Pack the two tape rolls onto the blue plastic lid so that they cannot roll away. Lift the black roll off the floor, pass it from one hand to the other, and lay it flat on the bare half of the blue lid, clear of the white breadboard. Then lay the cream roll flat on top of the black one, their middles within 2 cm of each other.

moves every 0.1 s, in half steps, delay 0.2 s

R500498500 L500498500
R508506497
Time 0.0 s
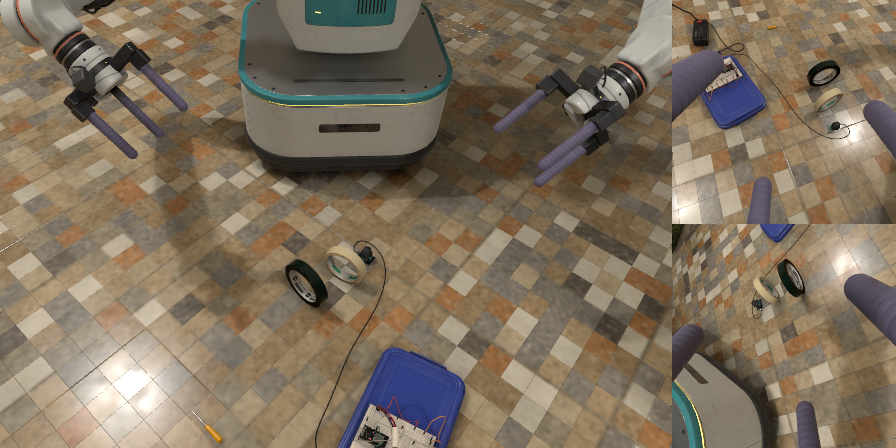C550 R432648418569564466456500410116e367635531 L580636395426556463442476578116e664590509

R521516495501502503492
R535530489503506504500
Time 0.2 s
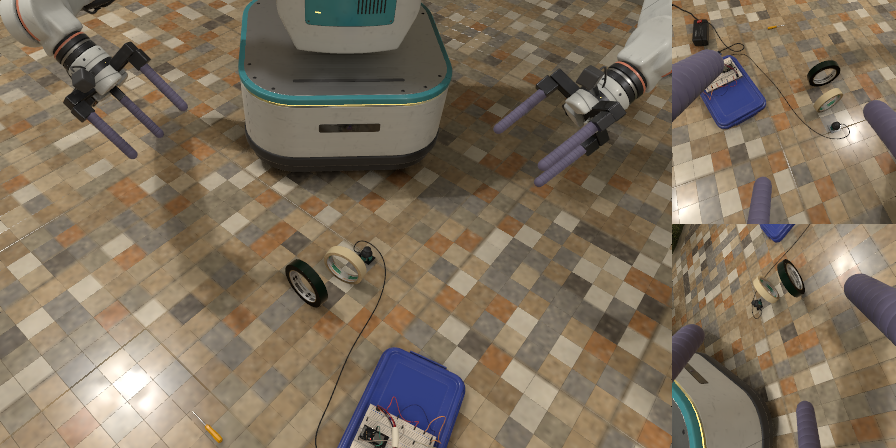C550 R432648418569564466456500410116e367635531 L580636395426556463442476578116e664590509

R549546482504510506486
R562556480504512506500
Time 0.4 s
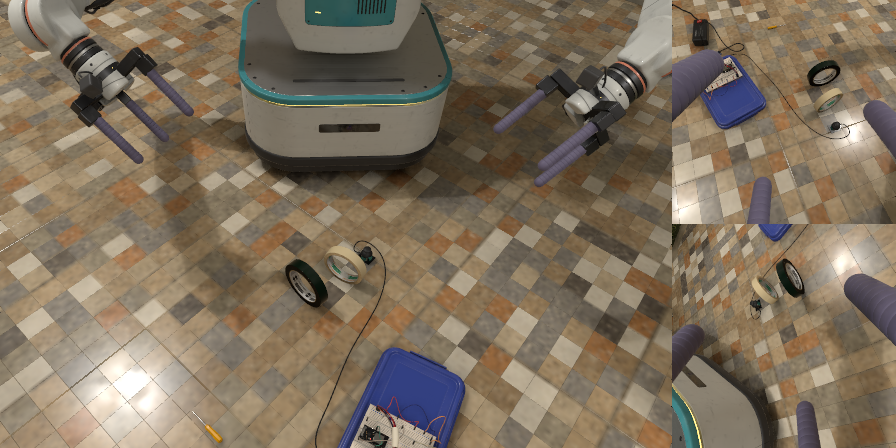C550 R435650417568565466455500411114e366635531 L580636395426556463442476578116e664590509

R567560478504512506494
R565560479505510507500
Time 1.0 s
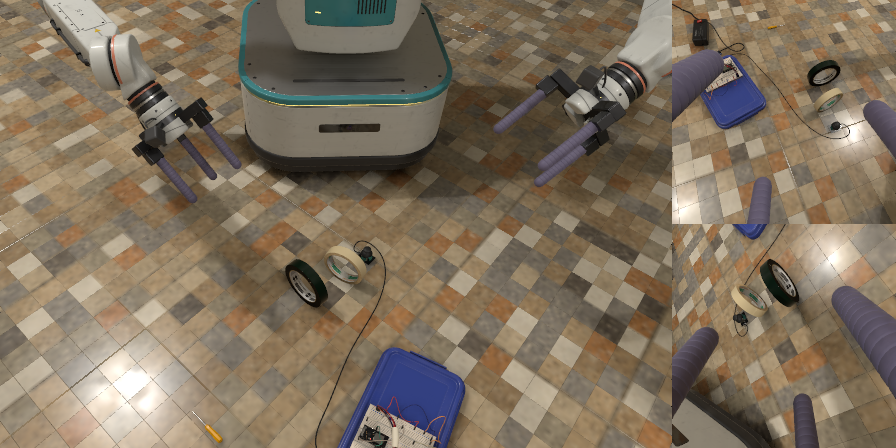C550 R455670410559572463445501416091e362625516 L580636395426557463442476578116e664590509

R530528489501508503500
R530528489501506503493
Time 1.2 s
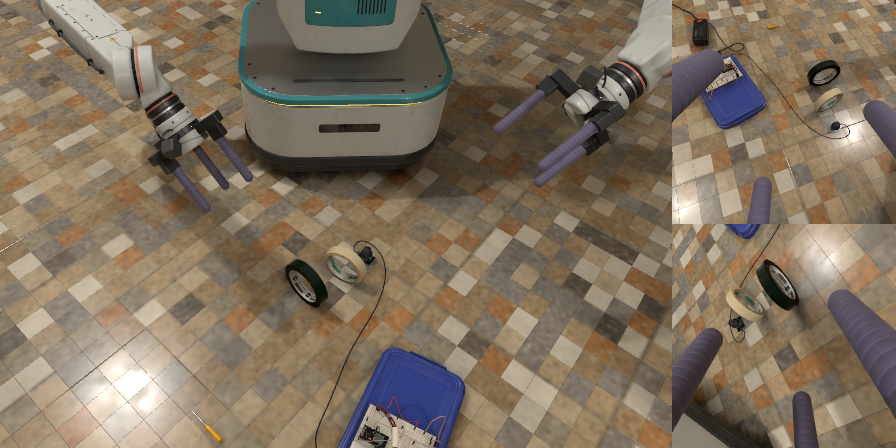C550 R460674408556574462443501418090e361618509 L580636395426557463442476578116e664590509

R532530490503506504500
R535532489503506504500e525426412
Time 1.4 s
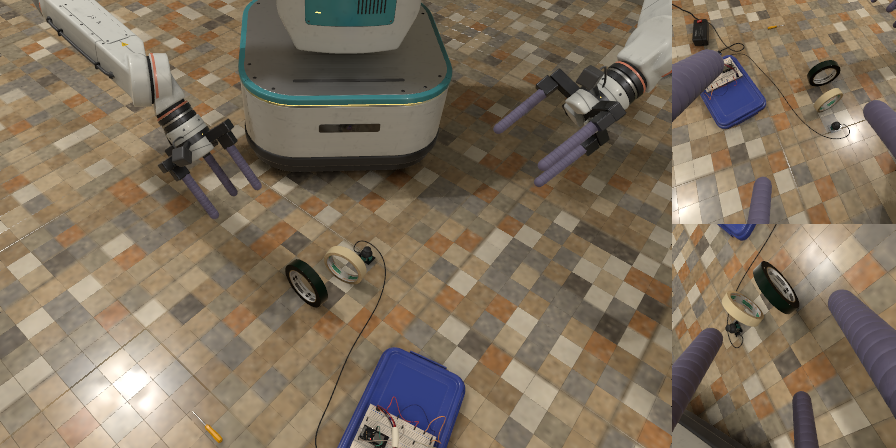C550 R463678407554575461441501420085e361611502 L580636395426557463442476578116e664590509

R536534487502506505500
R538536488502506505494 L499498502
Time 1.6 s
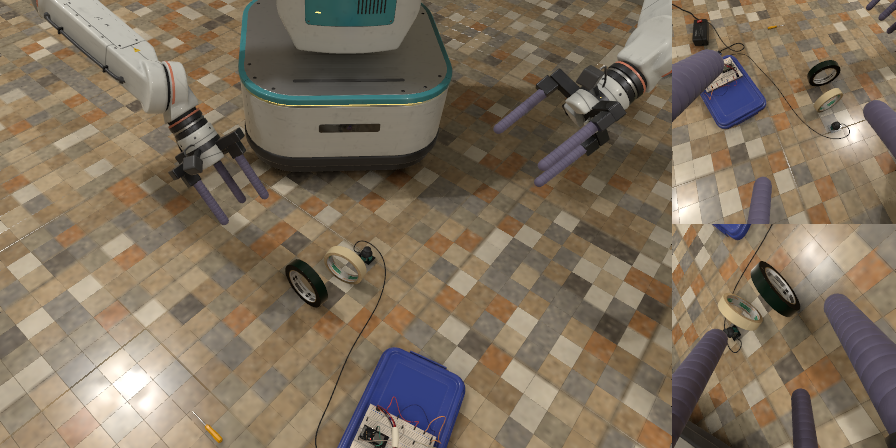C550 R467681406552576461439501421083e362601493 L580636395426557463442476578116e664590509

R543536486503508504500
R546540485503508504500e544488414
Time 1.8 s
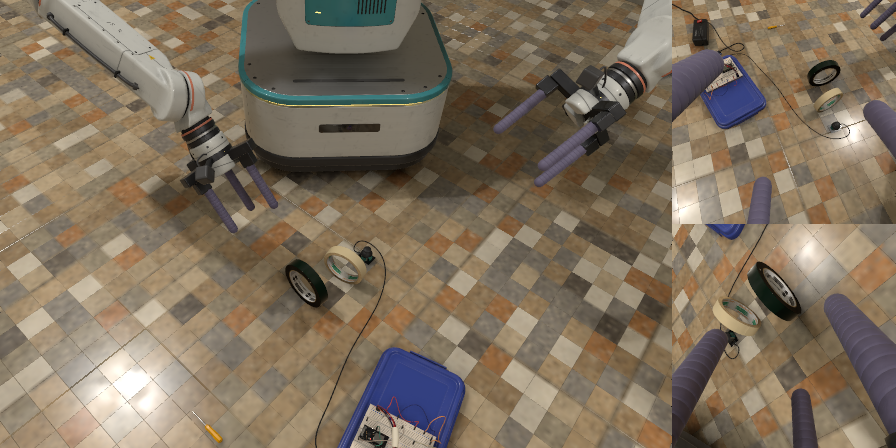C550 R471686404549578461437500422078e366595483 L580636395426557463442476578116e664590509

R547544483503508504495e554492411
R552546482504508506500e559506411
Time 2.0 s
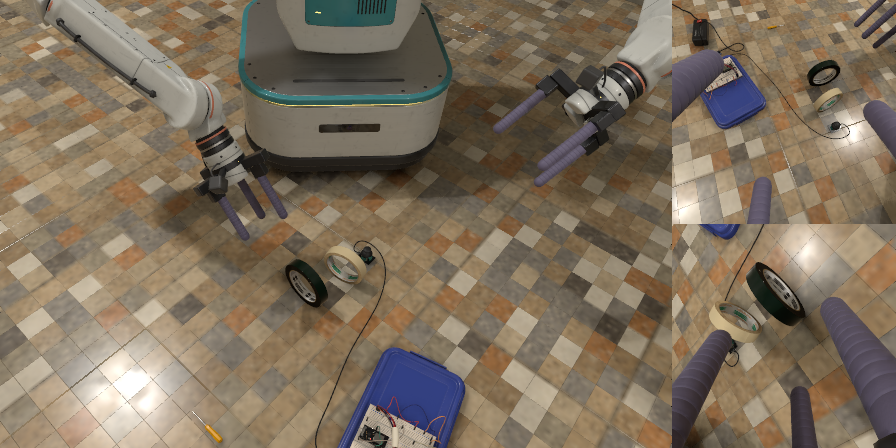C550 R476690403547579460435501424077e370592473 L580636395426557463442476578116e664590509

R551544483504508506500e555520423
R539534489501508503500e541524447
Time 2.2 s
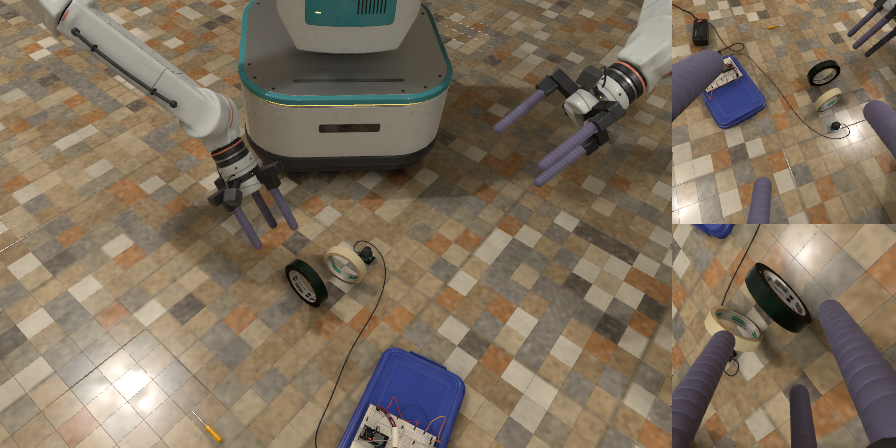C550 R482695401545580460433501426072e376591463 L580636395426557463442476578116e664590509

R522520491499506502500
R509506496
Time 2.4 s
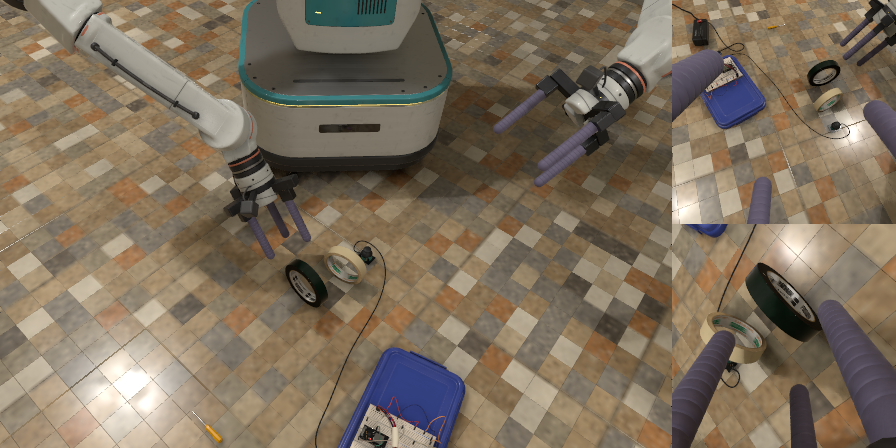C550 R487700399542582460431500428072e383593454 L580636395426557463442476578116e664590509

R502500501500500500497
R499498502500500500497
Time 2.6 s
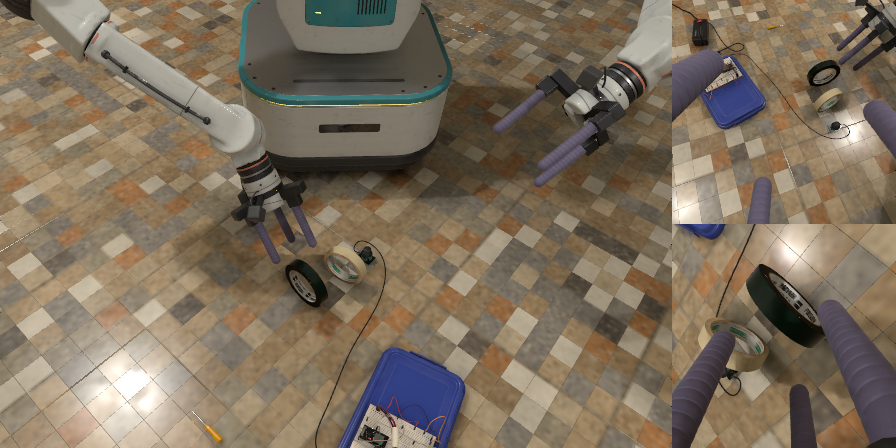C550 R489702398540582459429500429072e386595450 L580636395426556463442476578116e664590509

R498498499
hold
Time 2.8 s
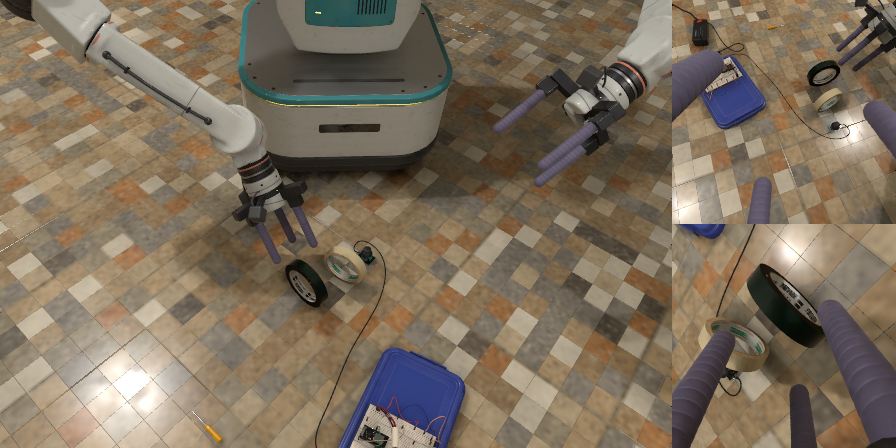C550 R489702398540582460429500429072e386595450 L580636395426556463442476578116e664590509

hold
hold
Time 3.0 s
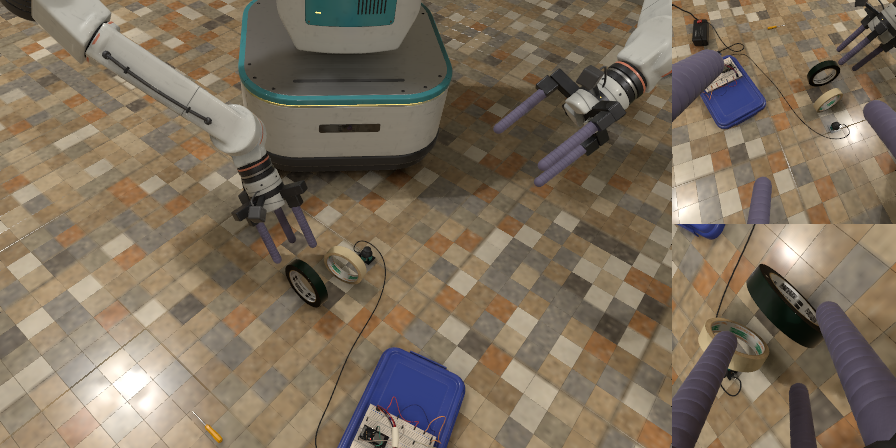C550 R489702398540582459429500429069e386595450 L580636395426556463442476578116e664590509

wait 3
R497496501
hold
R500498500
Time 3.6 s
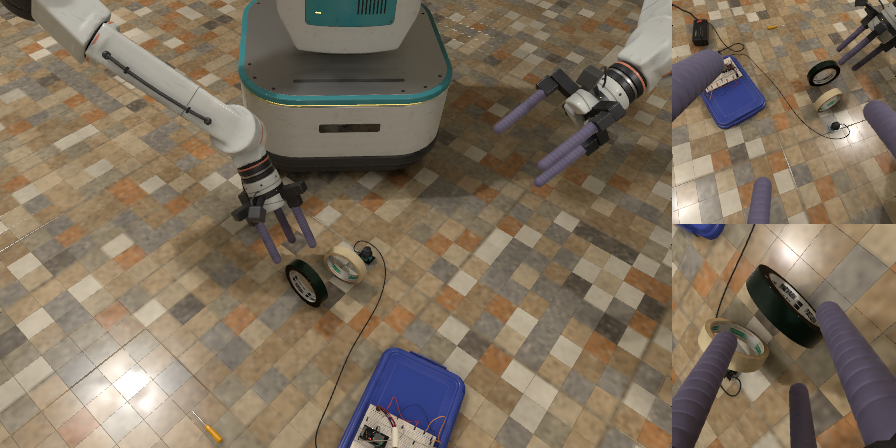C550 R489702398540582459429500429069e386595450 L580636395426556463442476578116e664590509

hold
R503502499
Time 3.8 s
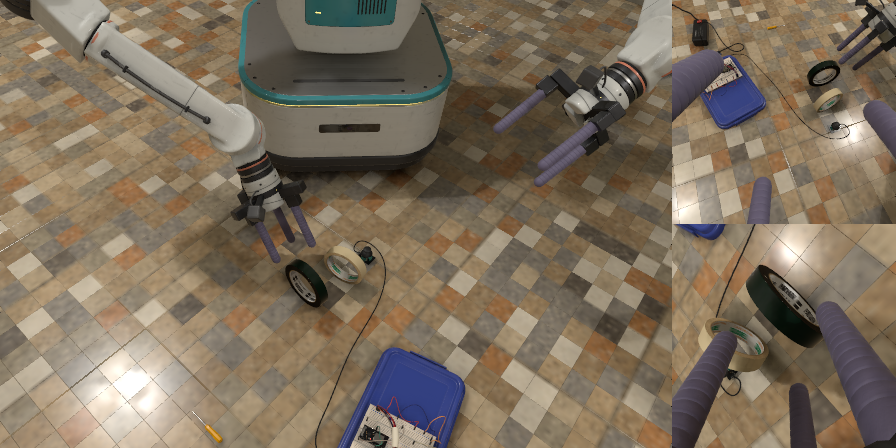C550 R489702398540582459429500429069e386595450 L580636395426556463442476578116e664590509

R505510496
R507518490500500500496
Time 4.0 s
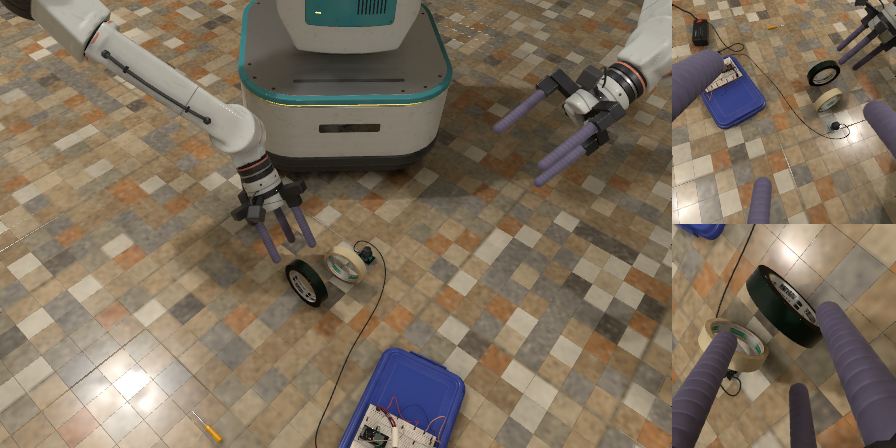C550 R489702398540582459429500429069e386595450 L580636395426556463442476578116e664590509

R512524486
R514530482498498499493
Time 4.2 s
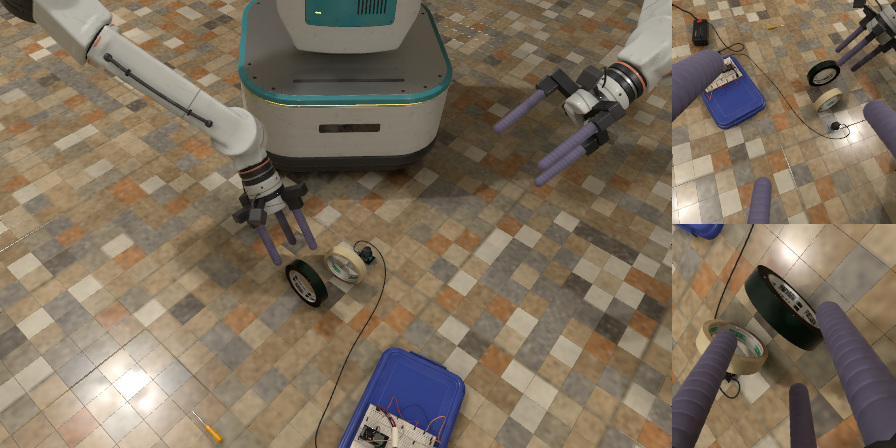C550 R490704397540582460429500429069e387595449 L580636395426556463442476578116e664590509

R514530482
R512528486
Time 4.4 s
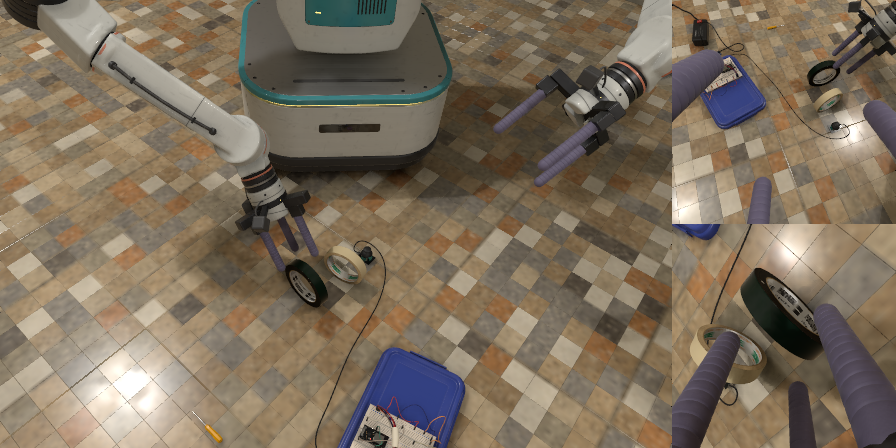C550 R491707396540582460430500429062e389597447 L580636395426556463442476578116e664590509

R511520488
R507514490501500498465
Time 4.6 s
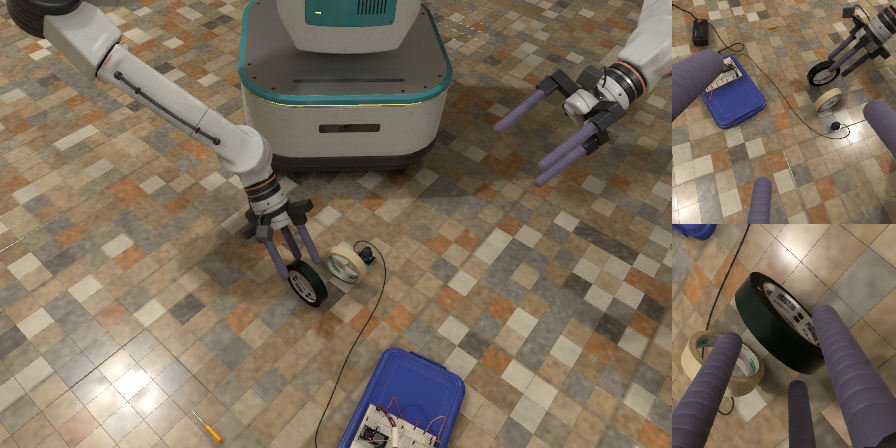C550 R492711394541582460430500429062e391600445 L580636395426556463442476578116e664590509

R505506496
hold
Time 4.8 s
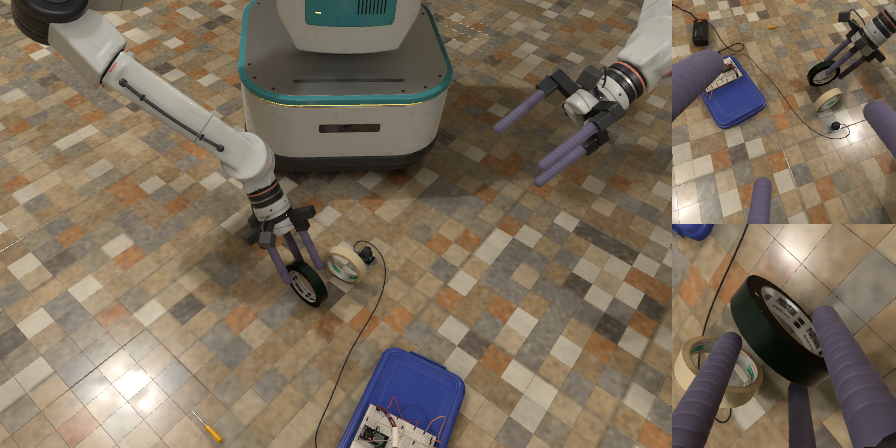C550 R494713392541582460430500429057e392602443 L580636395426556463442476578116e664590509

R500500500
hold
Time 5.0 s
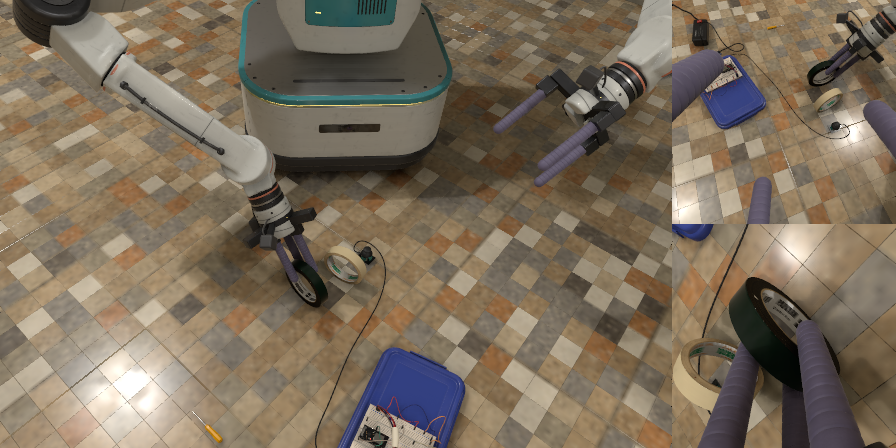C550 R494713392541582460430500429032e393602442 L580636395426556463442476578116e664590509

hold
R507486495496498503500 L492504494501500498497
R516470490492494507500 L482512486503502495490
R526454484487490512500 L472522481506502492500
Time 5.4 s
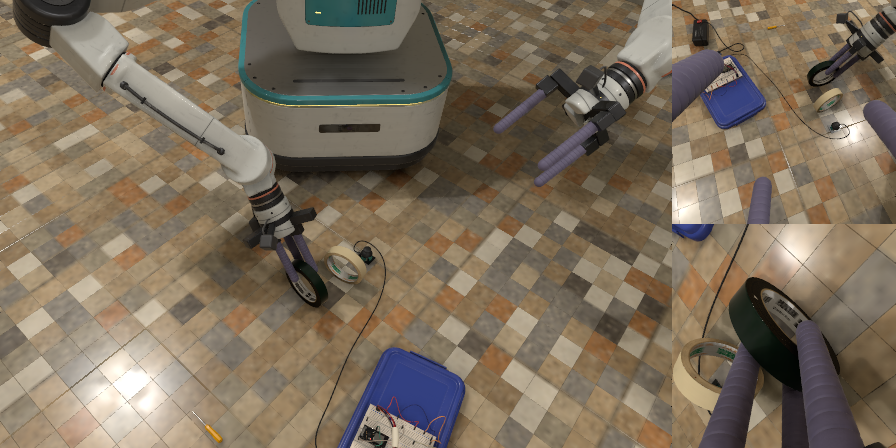C550 R494713392541582460430500429032e393602442 L580636395426556463442476578116e664590509

R532446481485486517500 L464528473508502488491
R533448479481482520500 L458534467512504486500
